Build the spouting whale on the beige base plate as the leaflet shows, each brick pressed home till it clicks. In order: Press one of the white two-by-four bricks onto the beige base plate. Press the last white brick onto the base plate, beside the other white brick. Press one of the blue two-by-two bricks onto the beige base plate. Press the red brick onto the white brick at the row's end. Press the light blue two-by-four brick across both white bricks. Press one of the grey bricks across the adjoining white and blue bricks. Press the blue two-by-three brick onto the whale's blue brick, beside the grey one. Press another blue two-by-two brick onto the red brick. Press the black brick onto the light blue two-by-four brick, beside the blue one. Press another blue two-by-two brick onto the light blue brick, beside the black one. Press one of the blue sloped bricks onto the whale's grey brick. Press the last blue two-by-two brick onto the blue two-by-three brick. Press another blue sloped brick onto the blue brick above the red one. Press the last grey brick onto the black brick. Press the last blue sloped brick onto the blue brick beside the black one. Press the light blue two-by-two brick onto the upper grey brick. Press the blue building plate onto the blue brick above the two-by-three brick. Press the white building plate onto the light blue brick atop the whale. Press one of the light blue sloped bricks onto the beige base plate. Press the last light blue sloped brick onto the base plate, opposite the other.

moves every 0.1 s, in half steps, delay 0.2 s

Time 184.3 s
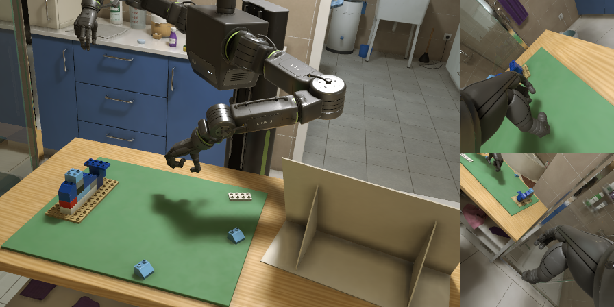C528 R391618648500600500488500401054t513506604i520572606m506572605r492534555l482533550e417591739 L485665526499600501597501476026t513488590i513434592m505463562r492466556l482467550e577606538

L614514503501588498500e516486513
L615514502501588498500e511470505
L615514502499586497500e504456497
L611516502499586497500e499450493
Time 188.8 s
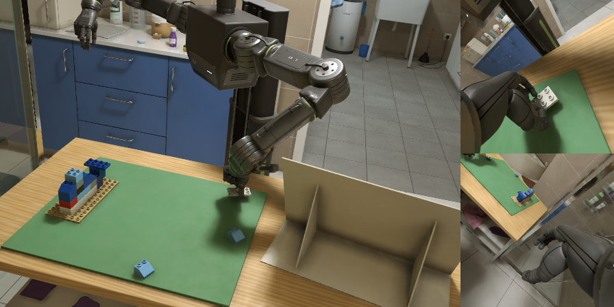C528 R391618648500600500488500401054t513506604i520572606m506572605r492534555l482533550e417591739 L524677526500600500517500402016t515482592i514443592m505463555r492467551l482466545e577595538

L374460471500460500500m500499498r500499498l500499498
L369464471500460500500
L368464470499458502500
L368464470499458502500
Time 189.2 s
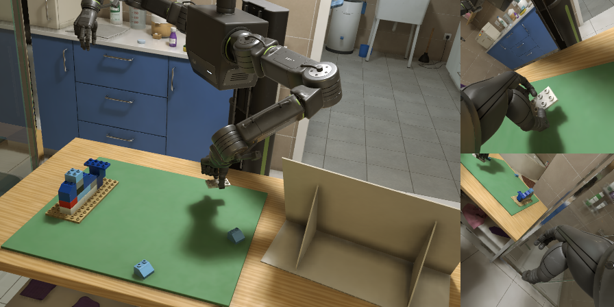C528 R391618648500600500488500401054t513506604i520572606m506572605r492534555l482533550e417591739 L507669521501600500536500407016t514482591i514443592m505463553r492466548l482466543e572596534

L366466469499458502500
L366466469499458502500r500499499
L364466468499458502500
L366466469499460502500
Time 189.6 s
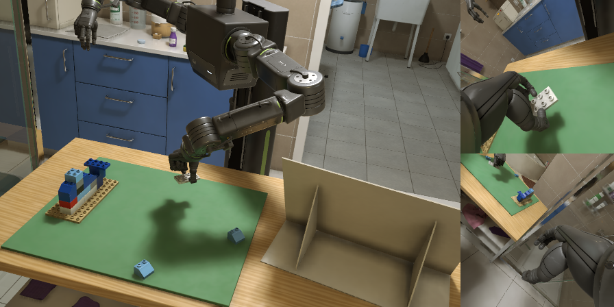C528 R391618648500600500488500401054t513506604i520572606m506572605r492534555l482533550e417591739 L486664516501600501556500417016t514482591i514443592m505462553r492466548l482465543e561601528

L366466469497460501500
L366464469497458501500e403512479
L366466469497458501500e403504483
L364464468498458504500
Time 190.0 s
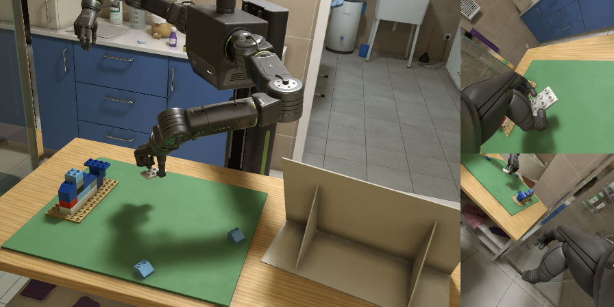C528 R391618648500600500488500401054t513506604i520572606m506572605r492534555l482533550e417591739 L467659512501600501571500429016t514482591i514443592m505462553r492465547l482465543e548605523

L367466467496458503500
L367464467496458503500
L368466468497460501500
L377476470497462501500
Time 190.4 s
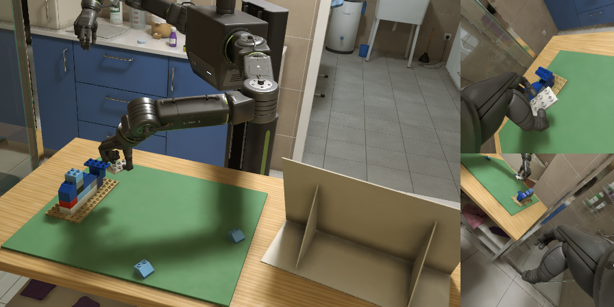C528 R391618648500600500488500401054t513506604i520572606m506572605r492534555l482533550e417592739 L446654506501600501585500447016t514482591i514443592m505462553r492465547l482465543e531605521

L392488475497466501500
L421506483497474501500
L453518490496482503500
L480520495
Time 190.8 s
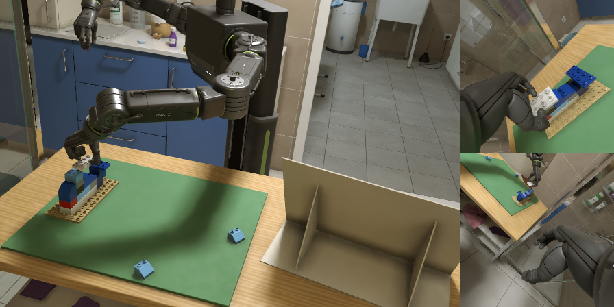C528 R391618648500600500488500401054t513506604i520572606m506572605r492534555l482533550e417592739 L424650501501600502595500468016t514482591i514443592m505462553r492465547l482465543e514605522

hold
hold
L500502500
hold
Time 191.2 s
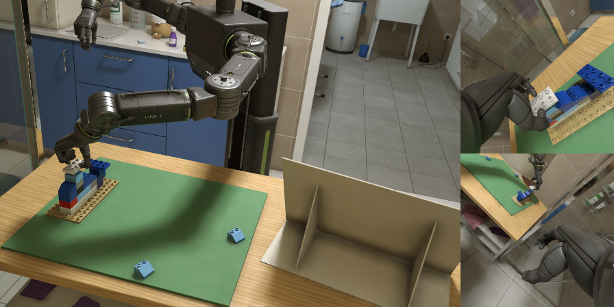C528 R391618648500600500488500401054t513506604i520572606m506572605r492534555l482533550e417592739 L419653500500600501596500473016t514482591i514443592m505462553r492465547l482465543e508606523

hold
L498502499503502495500
L496506500504502491500
L493508501504502491500
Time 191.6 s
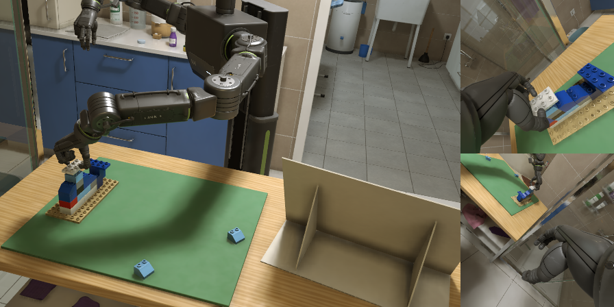C528 R391618648500600500488500401054t513506604i520572606m506572605r492534555l482533550e417592739 L419653500500600500596500473016t514482591i514443592m505462553r492465547l482465543e508606523

L496510503
L499510502
L502510501
L502512501e492500503
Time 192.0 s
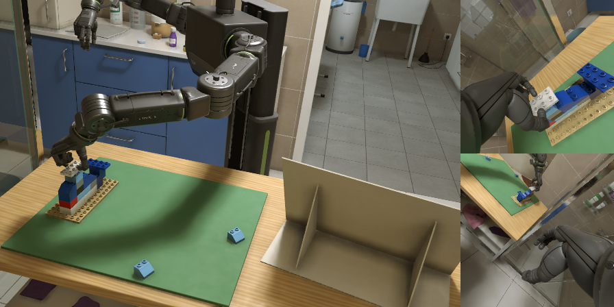C528 R391618648500600500488500401054t513506604i520572606m506572605r492534555l482533550e417592739 L418654500504600502596497472016t514482591i514443592m505462553r492465547l482465543e504607525

L502514501
L502518501t499493496i501507498r499499500
L502522501501500498500
hold
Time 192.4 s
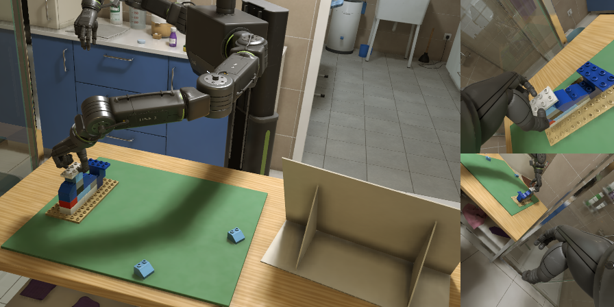C528 R391618648500600500488500401054t513506604i520572606m506572605r492534555l482533550e417592739 L418656500504600502596497472017t514482591i514442591m505462553r492465547l482465543e503607525

L502514501
L502508501
L502502501
L502500501
hold
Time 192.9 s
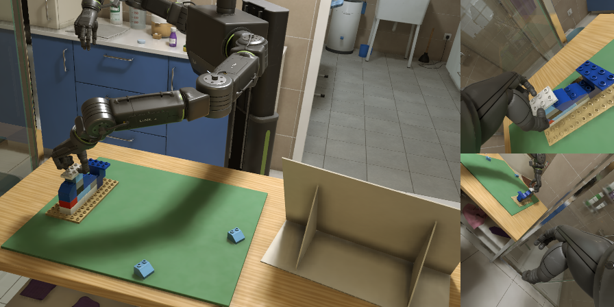C528 R391618648500600500488500401054t513506604i520572606m506572605r492534555l482533550e417591739 L418657500504600503596497473017t514481590i514442591m505462553r491464547l482465543e503607525

hold
L502500501t499495498i501506499
L502498501t500498499i501502499
Lt500501500i500499500
Lt500502500
Lt499503500i499497500
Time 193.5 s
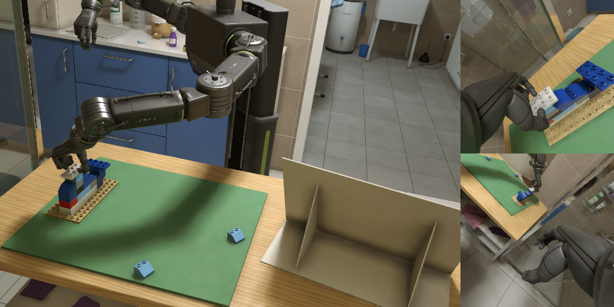C528 R391618648500600500488500401054t513506604i520572606m506572605r492534555l482533550e417592739 L418657500505600503596496473017t514481591i515442591m505462553r491464547l482465543e503607525

L501492503t499503500i499497500
L504468502t499505500i499493500m500501504r500501504l500500502
L506440496m500500505r500501503l500501502
L524420479t500502500m500500505r500502506l501502505
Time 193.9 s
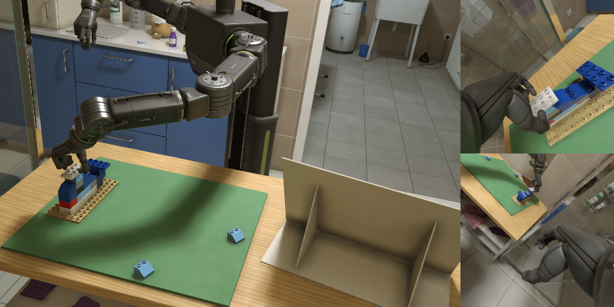C528 R391618648500600500488500401054t513506604i520572606m506572605r492534555l482533550e417592739 L418656500505600503596496472021t513485591i514439591m505462553r491464547l482465543e503607525

L546414456m500500505r500500503l500501502
L572438433m500501504r500500503
L586466418m500501503l500500501
L590492413m500500502r500500502e518490496
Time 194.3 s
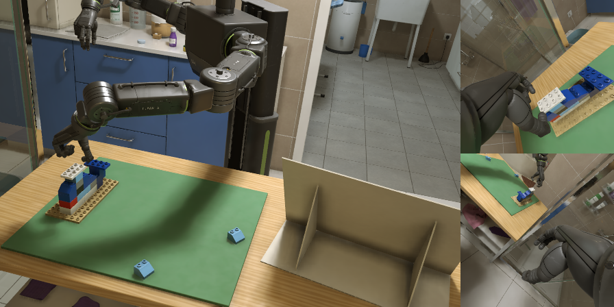C528 R391618648500600500488500401054t513506604i520572606m506572605r492534555l482533550e417591739 L422645496505600503596496472026t513488591i513434591m505463560r491466553l482467547e505603524

L584504421
L570508436l501500501
L552506454l501500501
L531504473r500501501l500500501
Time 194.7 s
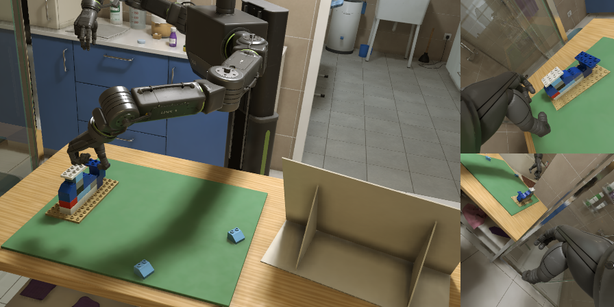C528 R391618648500600500488500401054t513506604i520572606m506572605r492534555l482533550e417592739 L435643482504600503596497472026t513488591i513434591m505463562r491466554l482467548e509601523

Ll500500502
hold
hold
L504498502
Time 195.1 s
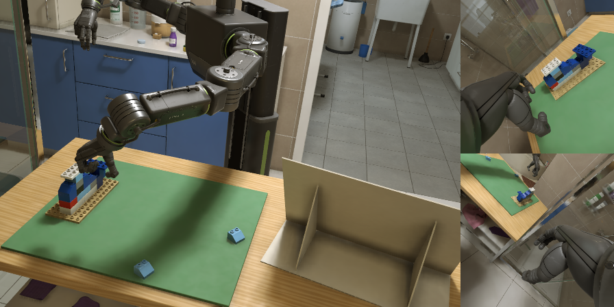C528 R391618648500600500488500401054t513506604i520572606m506572605r492534555l482533550e417592739 L440644478505600503596496472026t513488591i513434591m505463562r491466555l482467550e508601523

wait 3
L505498503 B500500499
L512498499500498500500 B500500496
L522498496500496500500 B500501492
L533498492500494500500 B501501489
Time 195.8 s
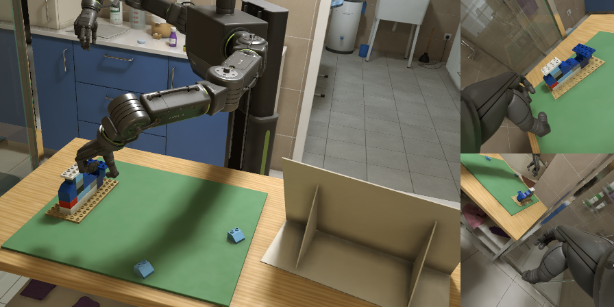C528 R391618648500600500488500401054t513506604i520572606m506572605r492534555l482533550e417592739 L440644477505600503596496472026t513488591i513434591m505463562r491466556l482467550e508601523

L545500487500494500500 B501501486
L555500483500492500500 B501501483
L563498482500490500500 B501501481
L570496481500490500500 B501501479
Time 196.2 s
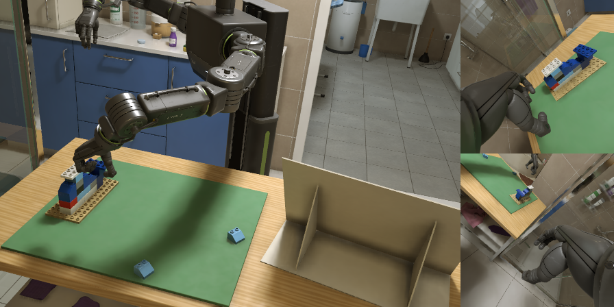C528 R391618652500600500484500401054t513506604i520572606m506572605r492534555l482533550e420592742 L439644478505600503596496472026t513488591i513434591m505463562r491466556l482467550e509601522

L572496478500488500500 B501501479
L574498477500488500500 B501501479
L572500478500488500500 B501501480
L568500480500490500500 B501502481
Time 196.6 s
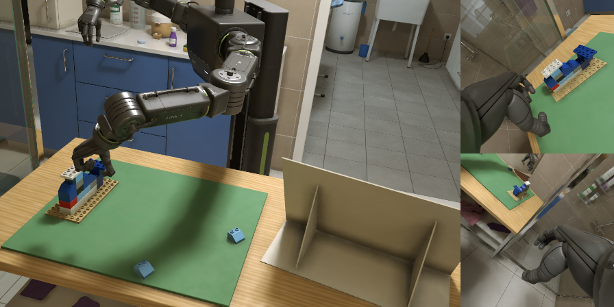C528 R391618659500600500478500402054t513506604i520572606m506572605r492534555l482533550e426592747 L438643478505600503596496471026t513488591i513434591m505463562r491466556l482467550e511601520

L561498481500490500500 B501501483
L554498482 B501501486
L542498487500494500500 B501501489
L531498491 B500501493
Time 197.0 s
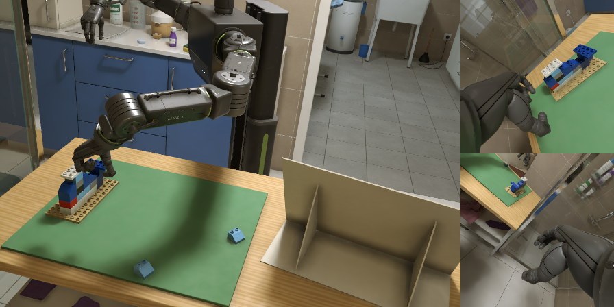C528 R392618666500600500473500404054t513506604i520572606m506572605r492534555l482533550e431592751 L439644478505600502596496472026t513488591i513434591m505463562r491466556l482467550e513602518

B500500497
L512498499502498501500
hold
L501498503
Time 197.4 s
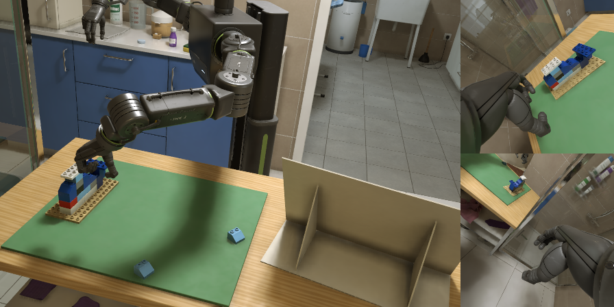C528 R392618668500600500471500404054t513506604i520572606m506572605r492534555l482533550e433592753 L440644477505600503596496472026t513488591i513434591m505463562r491466556l482467550e514602517

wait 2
Li500499501
Lt501503505i499496507
Lt502510511i499488512
Lt500517512i499482511
L504498502t501518507i501486505
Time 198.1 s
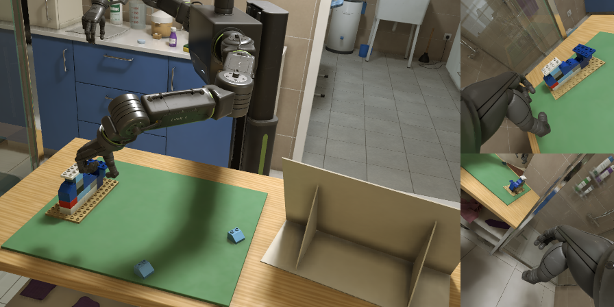C528 R392618667500600500471500404054t513506604i520572606m506572605r492534555l482533550e433592753 L440644477504600503596497472027t513488591i513433592m505463562r491466556l482467550e514602517

Lt500513502i501492501
Lt499506500i501496499
Lt498503500
hold
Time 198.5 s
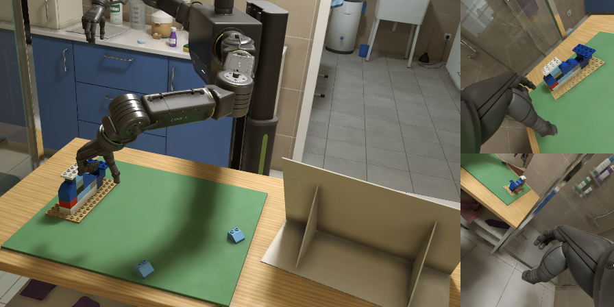C528 R392618668500600500471500404054t513506604i520572606m506572605r492534555l482533550e433592753 L441644477504600503596497472057t515508604i513414604m505463562r491466556l482467550e514602517

hold
hold
hold
L515494487502486501500t500493502i500507502
L529494472504468500500t500487502i500513502
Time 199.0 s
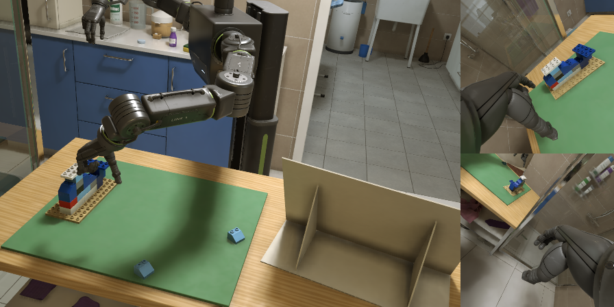C528 R392618668500600500471500404054t513506604i520572606m506572605r492534555l482533550e433592753 L441644477504600503596497472061t513511603i513411604m505463562r491466556l482467550e514602517

L549508451506450501500t500487502i500512502
L565528436508436502500t500494501i500506501m500500499r500500499l500500499
L574546427508428502500t500502500i500500499m500500501r501500500l501500500
L578556425510424503500t500499499i500502499m500500501
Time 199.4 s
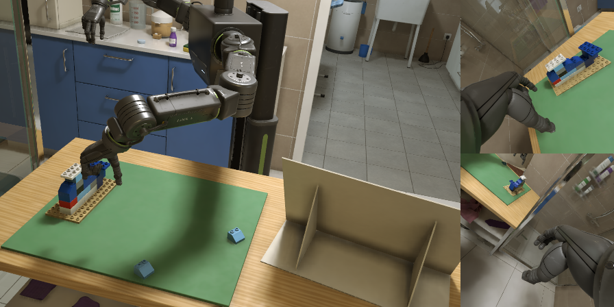C528 R392618668500600500471500404054t513506604i520572606m506572605r492534555l482533550e433592753 L444644474504600506599497485044t513500605i513422606m505463562r491466556l482467550e518601517

L579560423509424504500t500499499
L579560423508424506500i500504500
L579562423506424505500t500497500m500500499r499500500
L578562425505424507500t500499500i500503500
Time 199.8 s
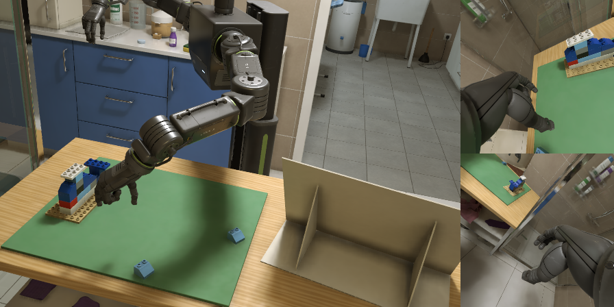C528 R392618667500600500471500404054t513506604i520572606m506572605r492534555l482533550e433592753 L454651464500599512598498520042t513499605i513424605m505463563r492466555l483467550e525603518

L572562431505428507500t500493500i500507500r500500499l500500499
L563558440504434506500t500499500i499500500r500499500l499500500
L546552458502446505500t500498500i500501500
L530544475500460504500i500497500
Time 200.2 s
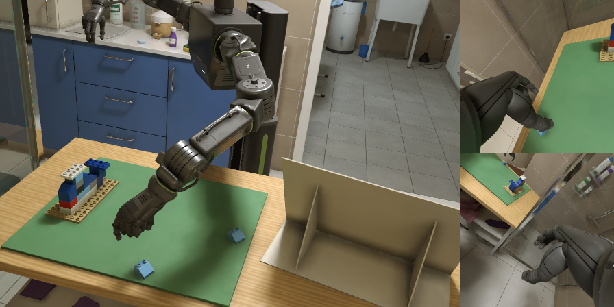C528 R392618667500600500471500404054t513506604i520572606m506572605r492534555l482533550e433592753 L465661451491599515582499558038t513496605i513428605m505463562r492467556l483467550e529605518

L517530488499476502500l501500500
L509516496499488502500i500498500l501500500
Lr500501500
L502500501500498500500
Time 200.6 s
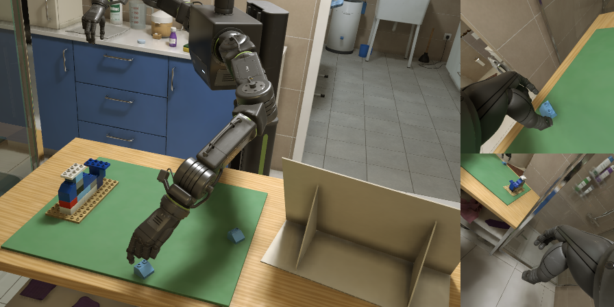C528 R392618667500600500471500404054t513506604i520572606m506572605r492534555l482533550e433592753 L472670444484598513561500579035t513494605i513429605m505463562r492466556l482467550e530606518

hold
hold
L501508503t500498500i500503500
L499522502t500496500i500506500
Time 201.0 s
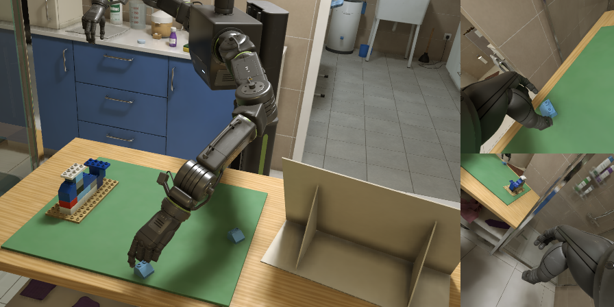C528 R392618667500600500471500404054t513506604i520572606m506572605r492534555l482533550e433592753 L473671444483598512559500581035t513493605i513428605m505463562r492467556l482467550e530607518

L499538502t500496500
L499546502t500496500i500505500
L501536503t500496500i500505500
L501520503t500496500i500505500
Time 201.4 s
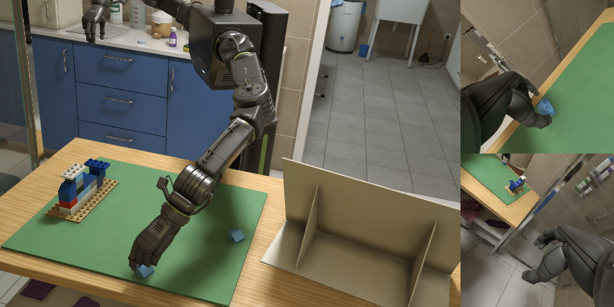C528 R392618667500600500471500404054t513506604i520572606m506572605r492534555l482533550e433592753 L473674444483598512559500581029t513490605i513433605m505463562r492467556l482467550e528608518

Lt500496500i500505500
Lt500496500i500505500
Lt500496500i500505500
Lt500495500i500505500
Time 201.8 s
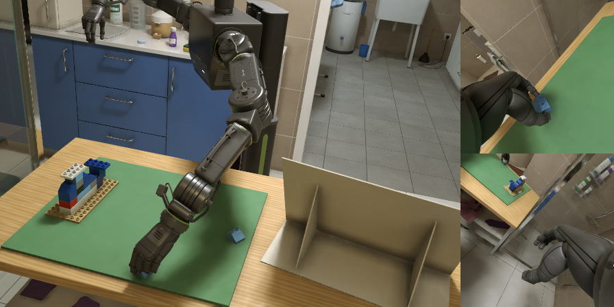C528 R392618667500600500471500404054t513506604i520572606m506572605r492534555l482533550e433592753 L472678444483598512559500581022t513486605i513439605m505463562r492467556l482467550e527610518

L502498501t500495500i500502500
Lt500495499i501505499
L502496501t500489497i501511497m500500498r500500498l500500498
L500490504t501484496i502517495m500500497
L495470511500498500500i502516495r500500497
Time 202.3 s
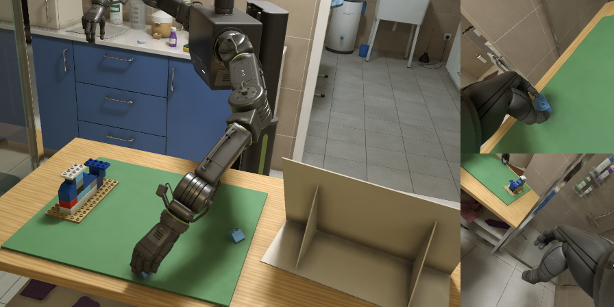C528 R392618667500600500471500404054t513506604i520572606m506572605r492534555l482533550e433592753 L473678444483598512559500581017t513483605i513442606m505463562r492467556l482467550e526610518

L486452524500494500500t501483496i503517495m500500497l501500498
L462450553500488500500r500500498
L441462582500484500500m500500497r500500498l501500498
L423474605499482502500
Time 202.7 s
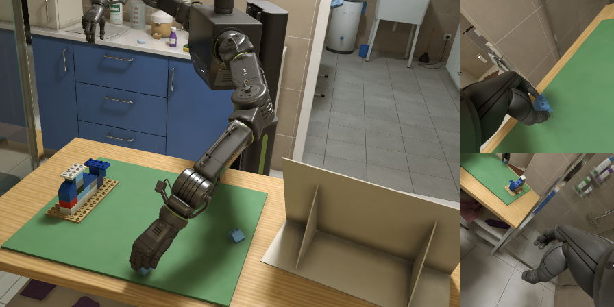C528 R392618667500600500471500404054t513506604i520572606m506572605r492534555l482533550e433592753 L472675445483598512558500581016t513482604i513443605m505463559r492467553l482467548e529608518

L415484616499480502500m500500497r500500498l500500498
L413488620499480502500
L412490619499480502500t502483496m500500498r500500498l500500498
L412492617498480504500
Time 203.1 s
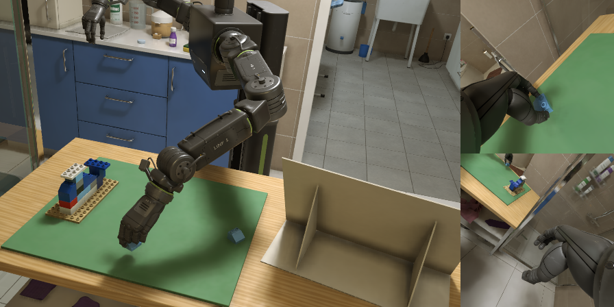C528 R392618668500600500471500404054t513506604i520572606m506572605r492534555l482533550e433592753 L463671457483598511552499586016t513482604i514443605m505463556r492467551l483467546e536603519

L412492617499478502500e462508490
L412494617499478502500m500499499r500499499l500499499e446512491
L412494617499480502500e436512490
L419502609499480502500
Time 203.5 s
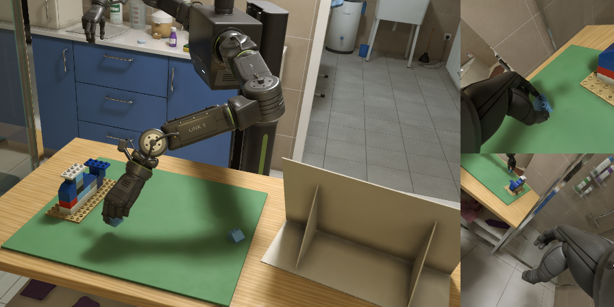C528 R392618668500600500471500404054t513506604i520572606m506572605r492534555l482533550e433592753 L447670478482598508541500591016t513482604i514443605m505463554r492467549l482467544e534604519

L429510597499484502500
L450522569500488500500t502483496i501516495r499499499l500499500
L471530544500492500500
L487524521
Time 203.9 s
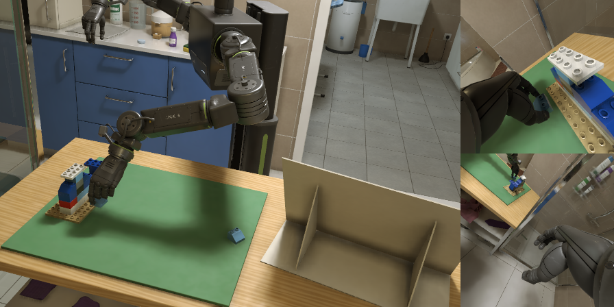C528 R392618668500600500471500404054t513506604i520572606m506572605r492534555l482533550e433592753 L434670495480598506530500595016t513482604i514443605m505462553r492466548l482466543e523606518

hold
L500506504
L501502503502500501500r500499499
hold
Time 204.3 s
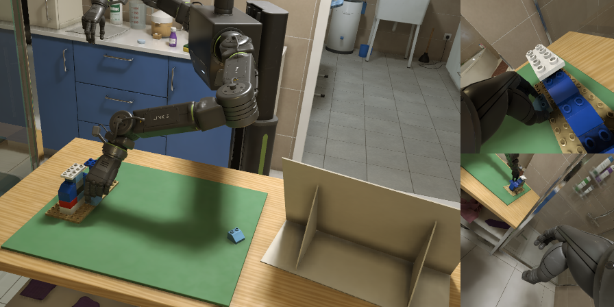C528 R392618668500600500471500404054t513506604i520572606m506572605r492534555l482533550e433592753 L430674500480598505527501596016t513482604i512443605m505462553r491465547l482465543e518608518

hold
L496500503
L491500504500502500500
L487502507
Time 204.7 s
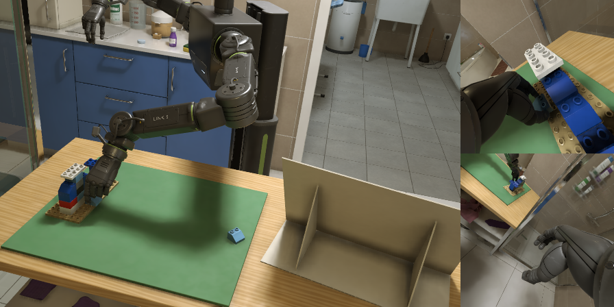C528 R392618668500600500471500404054t513506604i520572606m506572605r492534555l482533550e433592753 L430675501480598506527500596016t513482604i512443605m505462553r491464547l482465543e518608518

L486502506
L491504504500502500500
L495504502
L499506502
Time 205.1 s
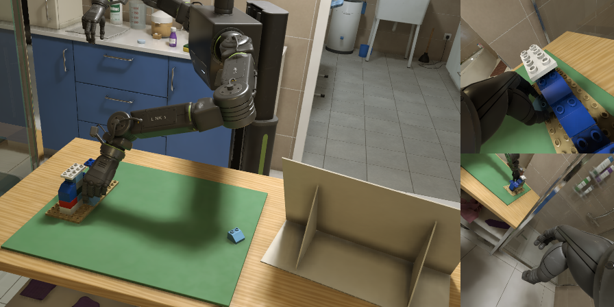C528 R392618668500600500471500404054t513506604i520572606m506572605r492534555l482533550e433592753 L428675501480598506528500596016t513482604i512443605m505462553r491464547l482465543e516609518

L501508503
L502512501
L502518501
L502524501
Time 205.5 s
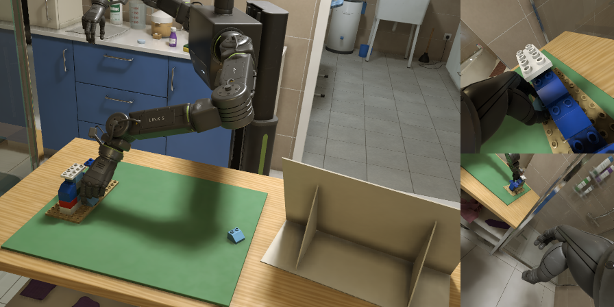C528 R392618668500600500471500404054t513506604i520572606m506572605r492534555l482533550e433592753 L427676502480598506528500596016t514482604i512443605m505462553r491464547l482465543e515609518

L502528501
hold
hold
L503510499
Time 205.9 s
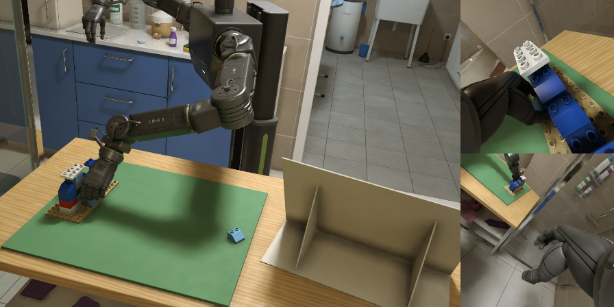C528 R392618668500600500471500404054t513506604i520572606m506572605r492534555l482533550e433592753 L427677502480598506528500596016t514482604i512443605m505462553r491464547l482465543e515610518

L503502499
L503500499
hold
hold
